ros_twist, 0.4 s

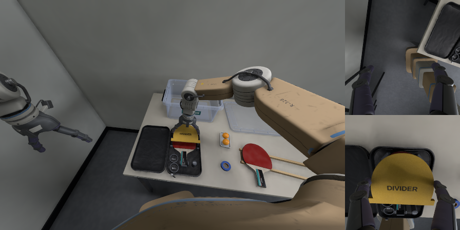R 448 -193 868, -2 0 -100, -35 -94 1, 126, tips 0 -77 145, 0 77 145. L 380 302 1082, 0 0 -100, 0 -100 0, 126, tips 0 75 146, 0 -74 147. Base. Head -15 48. Camera 94 -13 1456, 65 -18 -74, -26 -97 1

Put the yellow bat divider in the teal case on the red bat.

right_twist: {linear: {x: 0.000, y: -0.002, z: -0.001}, angular: {x: 0.01, y: 0.00, z: 0.00}}
right_gripper: {position: 0.123}
right_thumb: {thumb_x: 0.000, thumb_y: 0.000, thumb_z: 0.000}
right_index: {index_x: 0.000, index_y: 0.000, index_z: 0.000}
left_twist: {linear: {x: 0.000, y: -0.003, z: 0.001}, angular: {x: 0.01, y: 0.00, z: 0.00}}
left_gripper: {position: 0.126}
left_thumb: {thumb_x: 0.000, thumb_y: 0.000, thumb_z: 0.000}
left_index: {index_x: 0.000, index_y: 0.000, index_z: 0.000}
cmd_vel: {linear: {x: 0.000, y: -0.002}, angular: {z: -0.003}}
head: {pan: 0.00, tilt: 0.00}
